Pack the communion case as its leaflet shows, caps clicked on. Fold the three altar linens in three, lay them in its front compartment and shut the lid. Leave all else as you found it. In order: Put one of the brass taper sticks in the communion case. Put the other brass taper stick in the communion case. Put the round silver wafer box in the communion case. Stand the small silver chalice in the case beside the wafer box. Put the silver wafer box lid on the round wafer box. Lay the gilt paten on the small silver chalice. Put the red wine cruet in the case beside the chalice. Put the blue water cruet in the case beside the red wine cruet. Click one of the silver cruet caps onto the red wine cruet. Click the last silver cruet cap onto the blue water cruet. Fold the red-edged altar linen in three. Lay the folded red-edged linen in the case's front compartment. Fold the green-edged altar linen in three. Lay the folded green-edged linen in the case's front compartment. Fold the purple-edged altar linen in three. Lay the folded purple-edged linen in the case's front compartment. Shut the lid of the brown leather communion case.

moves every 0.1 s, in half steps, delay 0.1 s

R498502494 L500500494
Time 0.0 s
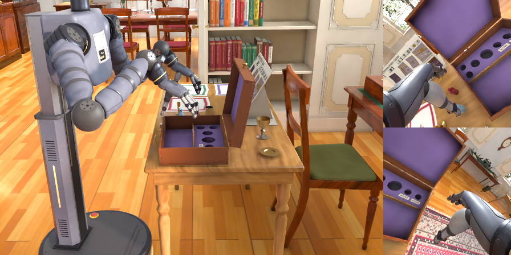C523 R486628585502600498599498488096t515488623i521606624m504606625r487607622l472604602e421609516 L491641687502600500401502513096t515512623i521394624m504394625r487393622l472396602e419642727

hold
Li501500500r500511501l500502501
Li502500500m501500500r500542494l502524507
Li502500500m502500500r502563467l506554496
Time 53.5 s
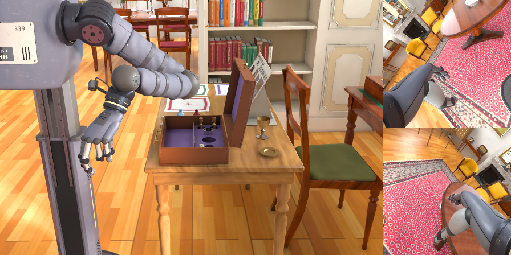C523 R280607467500600500536500407096t515488623i521606624m504606625r487607622l472604602e245508546 L439620466500600501555499584052t515487625i523419626m506420625r490460566l478461559e494596551

B536500499
B527500499
B517500500
B507500501
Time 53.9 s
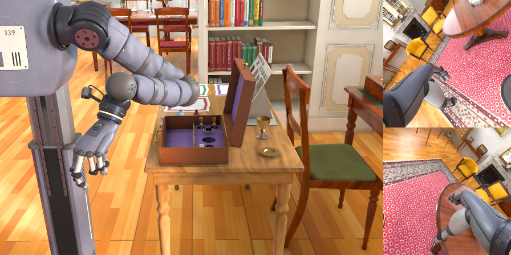C523 R279606456500600500536500407096t515488623i521606624m504606625r487607622l472604602e245508533 L439620454500600501555500583052t515487625i523419626m506420625r490460566l478461559e493595538

B503500503
B504500509
B507500516
B511500523
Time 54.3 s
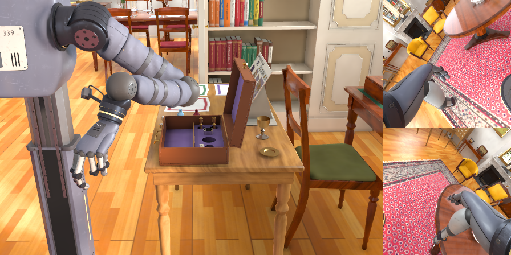C523 R281606453500600499538499408096t515488623i521606624m504606625r487607622l472604602e245508528 L441619455500600500553500585052t515487625i523419626m506420625r490460566l478461559e493595539

L502504494 B514500528
R504504494 B518500534
B521501540
B524501546
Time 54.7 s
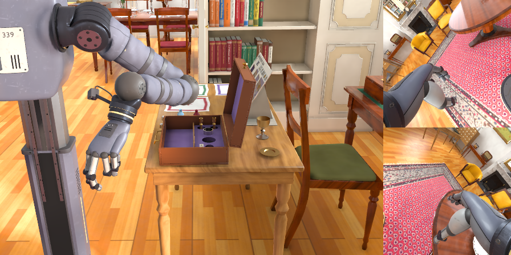C523 R291606435500600500548500412096t515488623i521606624m504606625r487607622l472604602e247508507 L449619454500600500544500590052t515487625i523419626m506420625r490460566l478461559e492595544

L502504500 B526501550
B529501555
B532502561
B534502565
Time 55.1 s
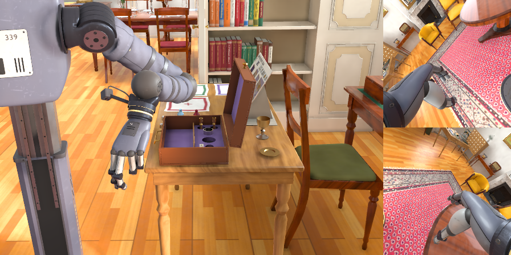C523 R311606409500600500562499421096t515488623i521606624m504606625r487607622l472604602e255508473 L463619455500600500528500596052t515487625i523419626m506420625r490460566l478461559e491595551

B536502568
B538502571
L502502502500498500500 B540503576
R504504500 B541503579
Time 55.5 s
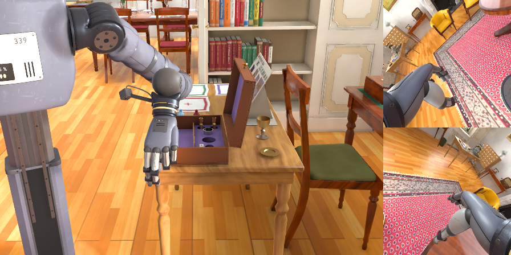C523 R342606381500600500578500437096t515488623i521606624m504606625r487607622l472604602e273508431 L481619459500600500506500600052t515487625i523419626m506420625r490460566l478461559e486595559

R504504500500498500500 L502504500 B542503579
B543503580
B543504583
B544504584
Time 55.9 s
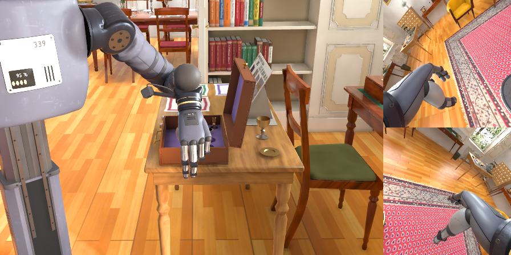C523 R384606359500600500591500459096t515488623i521606624m504606625r487607622l472604602e306507390 L499619469500600500480500598052t515487625i523419626m506420625r490460566l478461559e479595567

B544504582
B544504581
B543504581
B542504579
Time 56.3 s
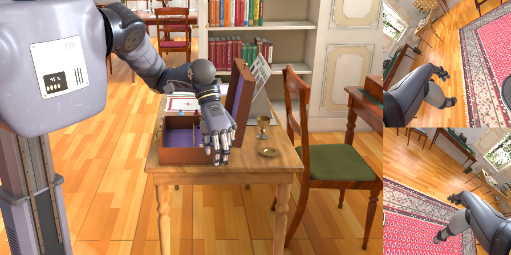C523 R432606348500600500599500484096t515488623i521606624m504606625r487607622l472604602e348507358 L515619484500600500456500590052t515487625i523419626m506420625r490460566l478461559e470595573

B542503577
B541503575
B539503574
B537503571
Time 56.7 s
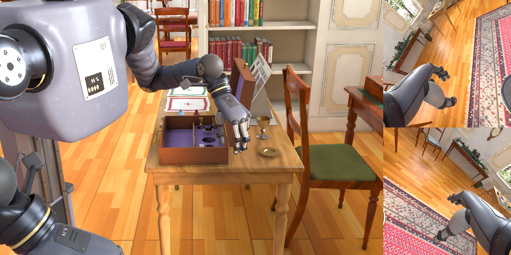C523 R477606348500600500600500508096t515488623i521606624m504606625r487607622l472604602e393507338 L526619500500600500436500577052t515487625i523419626m506420625r490460566l478461559e461595577

B535503566
B533503562
B530503557
R498502502 B528502551
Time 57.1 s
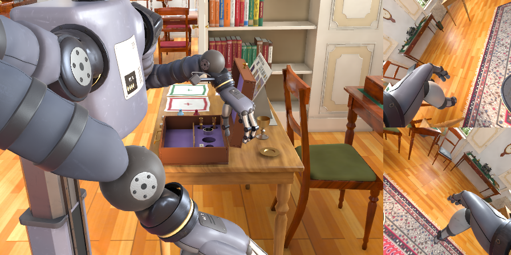C523 R514606358500600500596500527096t515488623i521606624m504606625r487607622l472604602e434507331 L532619516500600500422500563052t515487625i523419626m506420625r490460566l478461559e453595578

B526502545
B523502541
B519502536
B516501530
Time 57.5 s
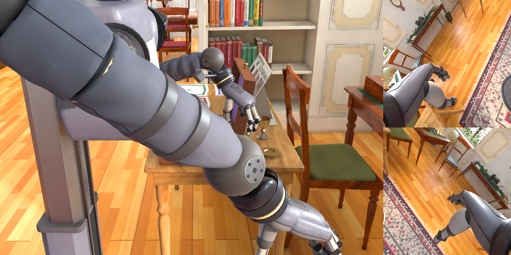C523 R538606367500600500592500540096t515488623i521606624m504606625r487607622l472604602e462507330 L534620527500600500414500552052t515487625i523419626m506420625r490460566l478461559e448595578

R496502500 L498502498 B513501524
R496502500 B510501519
R496502500500502500500 B507501513
L500500498500502500500 B503501507
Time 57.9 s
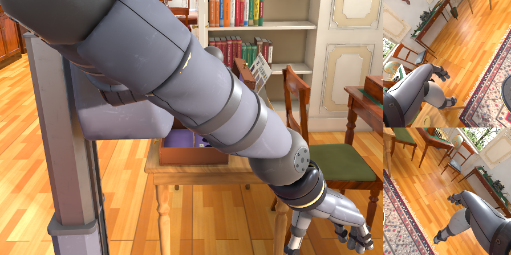C523 R547606373500600500590500544096t515488623i521606624m504606625r487607622l472604602e474507331 L535620532500600500412500547052t515487625i523419626m506420625r490460566l478461559e446596578

B501501505
L496502500 B502501510
B505501517
R502504502 B508501523
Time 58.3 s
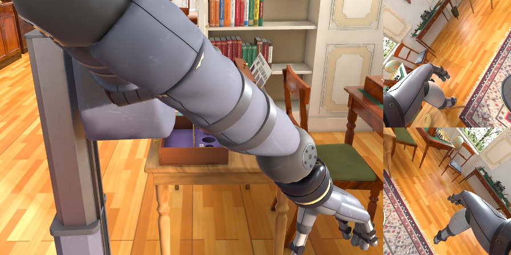C523 R550606375500600500588500547096t515488623i521606624m504606625r487607622l472604602e479507332 L533619534500600500411500545052t515487625i523419626m506420625r490460566l478461559e444595578

B511501528
R504504504 B513501533
B515502538
L498502502 B517502544
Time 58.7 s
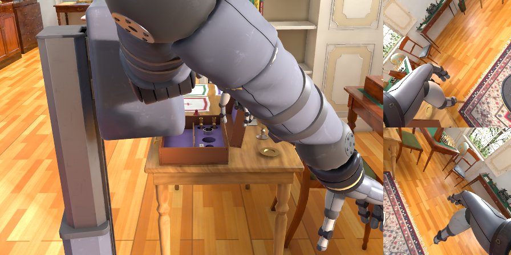C523 R566606387500600500582500557096t515488623i521606624m504606625r487607622l472604602e498508336 L531619543500600500406500535052t515487625i523419626m506420625r490460566l478461559e437595576

R500502502 B519502549
B522502554
R502504504 B524502558
B525502561
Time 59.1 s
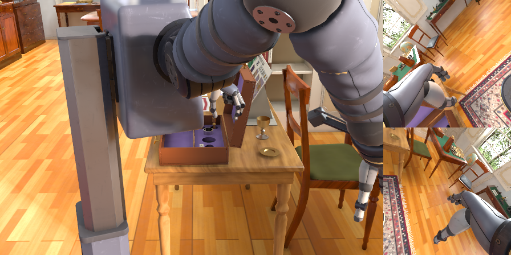C523 R587606410500600500571500571096t515488623i521606624m504606625r487607622l472604602e531508347 L524619557500600500401500517052t515487625i523419626m506420625r490460566l478461559e425595572

B526502565
B527502568
B528502570
B528502573
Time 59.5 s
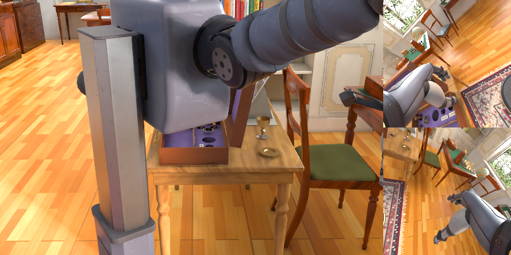C523 R607606444500600500553500585096t515488623i521606624m504606625r487607622l472604602e567508370 L512619572500600500400500494052t515487625i523419626m506420625r490460566l478461559e413595565

L500504502500498500500 B529502575
B530502576
B530502577
B529502577
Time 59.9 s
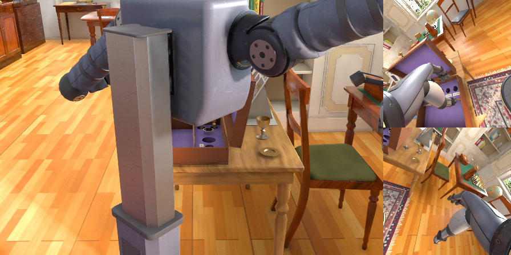C523 R620606485500600500530500595096t515488623i521606624m504606625r487607622l472604602e599508403 L496619586500600500405500468052t515487625i523419626m506420625r490460566l478461559e402596553

L498502500 B529502576
B528502575
B527502573
B527502570
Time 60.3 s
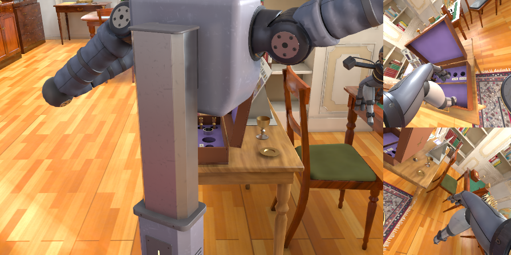C523 R622606527500600500506500600096t515488623i521606624m504606625r487607622l472604602e622508442 L478619594500600500416500446052t515487625i523419626m506420625r490460566l478461559e394595540

B526502566
B524502562
B522502557
R498502498 B520502553
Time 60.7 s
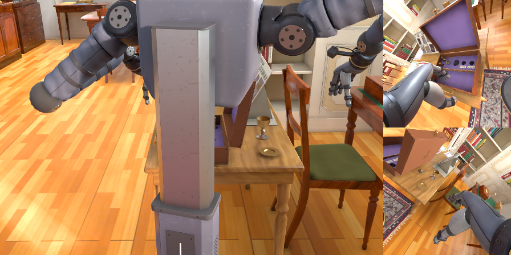C523 R616606561500600500485500599096t515488623i521606624m504606625r487607622l472604602e633508478 L461620598500600500428500430052t515487625i523419626m506420625r490460566l478461559e390595527

B518501548
B516501542
B514501537
L502502500 B511501531
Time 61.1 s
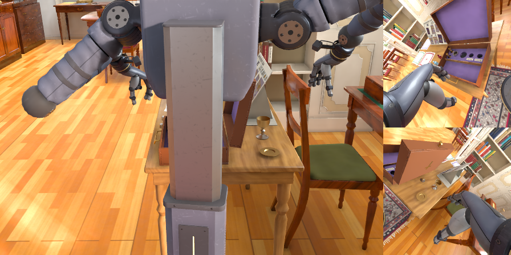C523 R608606584500600500472500596096t515488623i521606624m504606625r487607622l472604602e636508504 L449620598500600500439500421052t515487625i523419626m506420625r490460566l478461559e389595519

B509501525
R500502496 B506501519
L500502498500502500500 B504501512
R500504496
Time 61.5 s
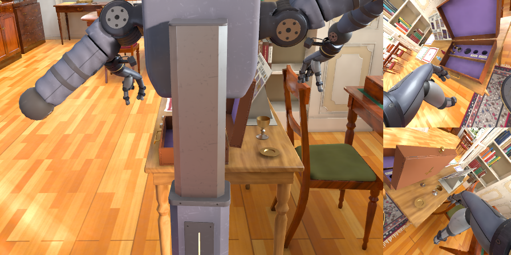C523 R604606592500600500467500594096t515488623i521606624m504606625r487607622l472604602e636507514 L445620598500600500443500418052t515487625i523419626m506420625r490460566l478461559e388595516

hold
hold
hold
L500502500
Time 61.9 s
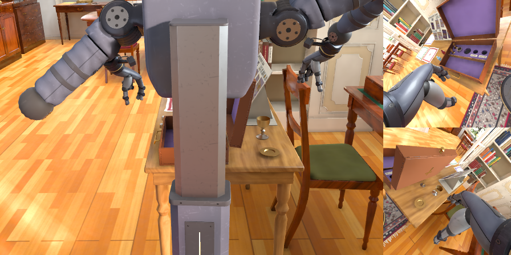C523 R604606592500600500466500594096t515488623i521606624m504606625r487607622l472604602e636507514 L445619598500600500443500418052t515487625i523419626m506420625r490460566l478461559e388595516

hold
hold
hold
hold
B500500500
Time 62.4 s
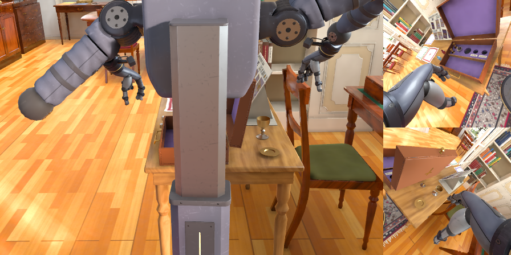C523 R604606592500600500466500594096t515488623i521606624m504606625r487607622l472604602e636507515 L444619598500600500443500418052t515487625i523419626m506420625r490460566l478461559e388595515

Ri501500500r500492501l500499501
Ri502500500m501500500r500462496l502480507
Ri502500500m502500500r502438471l505448498
Rm502500500r502448450l507438471
Rr503476452l505461452
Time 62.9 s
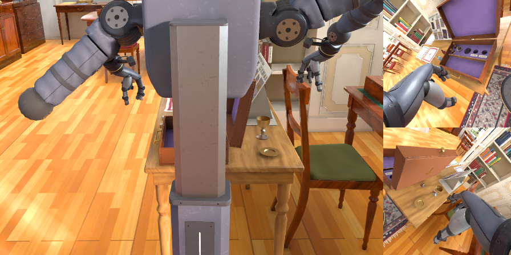C523 R604606592500600500466500594096t515488623i523605624m505606625r488551604l475563606e636507515 L444619598500600500443500418052t515487625i523419626m506420625r490460566l478461559e388595515

Rl502488465
Rl500501484
hold
R498504502t500508501i500492501m500492500r500500499l500501497
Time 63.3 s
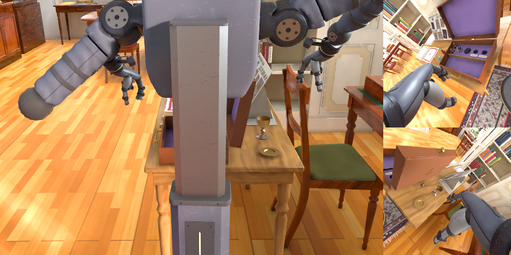C523 R604606592500600500466500594096t515488623i523606624m506606625r490540567l479539562e636507515 L444619598500600500443500418052t515487625i523419626m506420625r490460566l478461559e388595515

R496508508t500512501m500488500
R492514516500498500500t500508501i501493501m500489500
R486520528500494500500t500505500i501495500m500495500
R483528540500492500500t500505501i500497500
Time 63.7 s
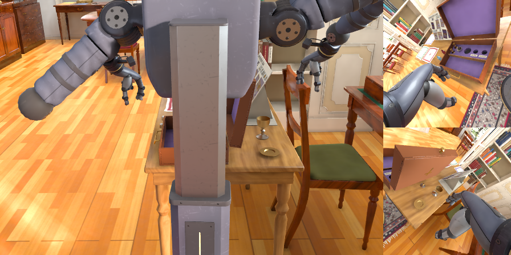C523 R603608595500600500465500594082t515498624i524597626m506594625r490540566l478539560e639513517 L444619598500600500443500418052t515487625i523419626m506420625r490460566l478461559e388595515

R479534552500492500500t500513501i499494501m500496500r500501498l501500498
R473538562500490500500t499500500i500499500m500499500r499500500l501500500
R473542566500488500500t500496499r500500501
R475544568502490500500t500494499e498698520
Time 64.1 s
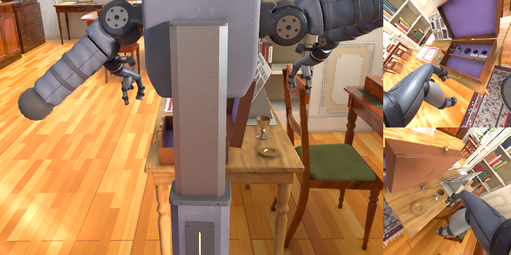C523 R598615607500600500458500591072t515504625i523592626m506592625r490540565l479539559e645543523 L444619598500600500443500418052t515487625i523419626m506420625r490460566l478461559e388595515

R471544572502490500500e476682536
R467542574500488500500
R465544574500486498500
R465546574502486498500
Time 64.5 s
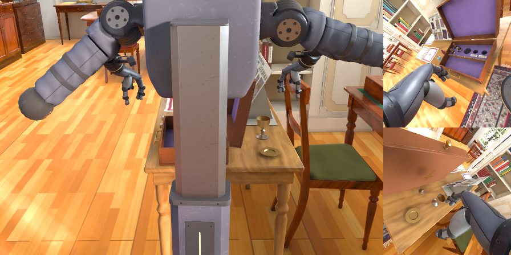C523 R592624623499600499450500587077t515500624i524593626m506593625r490540566l479539560e638576534 L445619598500600500443500418052t515487625i523419626m506420625r490460566l478461559e388595515

R467544574502488500500
R469544572500488500500
R471544572502488500500
R471546570502490500500
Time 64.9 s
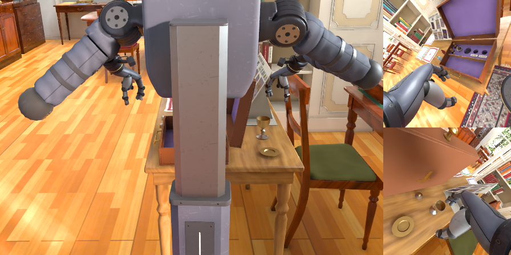C523 R584634640500600499441501581077t515500624i524593626m506593625r490540566l479539560e627589549 L445619598500600500443500418052t515487625i523419626m506420625r490460566l478461559e388595515

R471548568502490500500
R473554558502492500500
R479560542502494500500
R484560524
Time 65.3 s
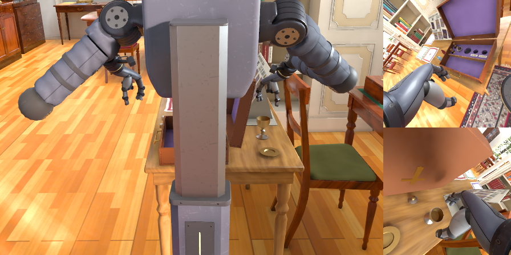C523 R578645653499600500436500577077t515500624i524593626m506593625r490540566l479539560e615595561 L444619598500600500443500418052t515487625i523419626m506420625r490460566l478461559e388595515

R490552514
R494540508
R496528506
R498516504
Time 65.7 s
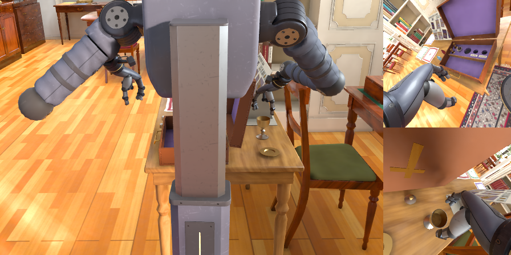C523 R576655657500600500435500576077t515500624i524593626m506593625r490540566l479539560e611598564 L444619598500600500443500418052t515487625i523419626m506420625r490460566l478461559e388595515

R500508500
hold
hold
hold
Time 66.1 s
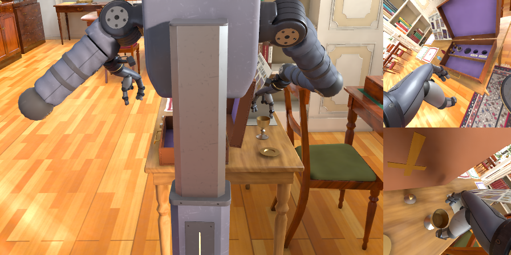C523 R576656657500600500435500576077t515500624i524593626m506593625r490540566l479539560e610598564 L444619598500600500443500418052t515487625i523419626m506420625r490460566l478461559e388595515

hold
hold
R500502502
R500504502
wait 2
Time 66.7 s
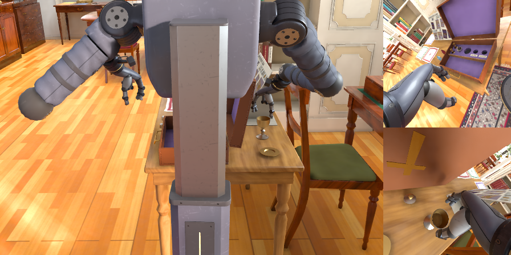C523 R576656657500600500435500576077t515500624i524593626m506593625r490540566l479539560e610598564 L444619598500600500443500418052t515487625i523419626m506420625r490460566l478461559e388595515

hold
R500504500t500502500m500499500
R500506500t500510501i500496501m500496500r500500499l500500499
R500510500t500503500i500497500m500497500r499500500
R500516500t500508500i500497500m500496500r500500499
R500520500t501516499i499493500m500492499r500500497l500500498
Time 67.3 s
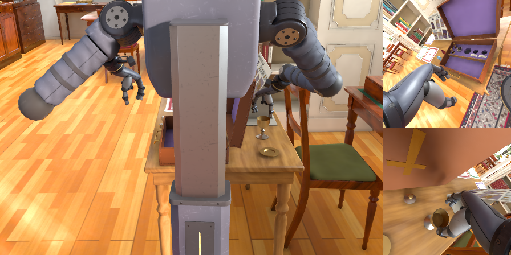C523 R576658657500600500435500576068t515506625i524590626m506590625r490540566l479539559e610599564 L444619598500600500443500418052t515487625i523419626m506420625r490460566l478461559e388595515

R500524500t500497500i500500499m500501500r500500501l500500501
R500526500r500500501l500500501
R502526500
R502522500t500495499
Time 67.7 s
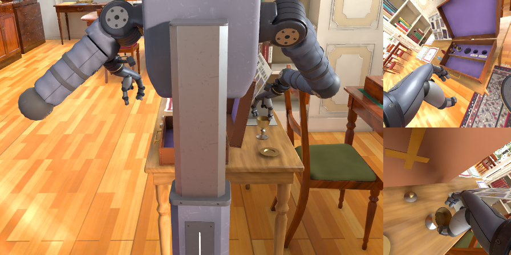C523 R576662657500600500435500576068t515506625i524589625m506589625r490540566l478539560e608600564 L444619598500600500443500418052t515487625i523419626m506420625r490460566l478461559e388595515

R500516500t500499500
R500512500
R500508500
hold
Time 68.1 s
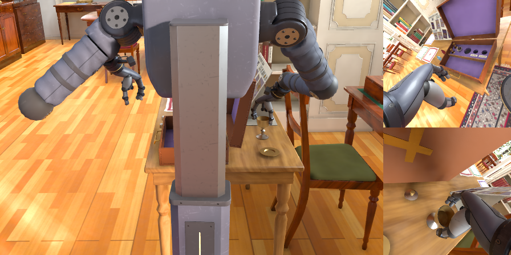C523 R576665657500600500435500576071t515504625i524589625m506590625r490540566l479539560e607601564 L444619598500600500443500418052t515487625i523419626m506420625r490460566l478461559e388595515

hold
Rt500503500i500494501m500496500
Ri500493501m500495500
Rt500503500i500494500m500495500
Rt500503500i500496500m500495500
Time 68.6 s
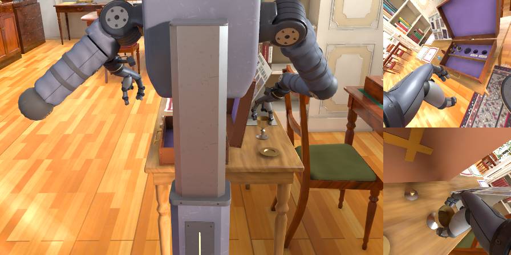C523 R576665657500600500435500576063t515506625i524584626m506586625r490540566l479539560e607601564 L444619598500600500443500418052t515487625i523419626m506420625r490460566l478461559e388595515

Rt500503500i500495500m500495500
Rt500503500i500495500m500495500
Rt500504500i500495500m500495500
Rt500499500i500499500m500495500
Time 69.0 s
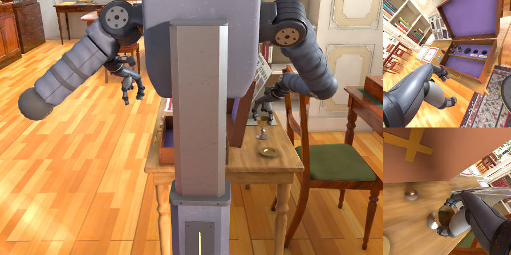C523 R576665657500600500435500576055t515508625i524578626m506579626r490540566l479539560e607601564 L444619598500600500443500418052t515487625i523419626m506420625r490460566l478461559e388595515

Rt500503500i500498500m500499500
Rt501511499i499496499m500497499r500500498l500500498
Rt501518498i499493499m500494498r500500497l501500497
Rt501518498i499492499m500492498r500500497
Rt500518498i499489499m500490498r500500497l501501497
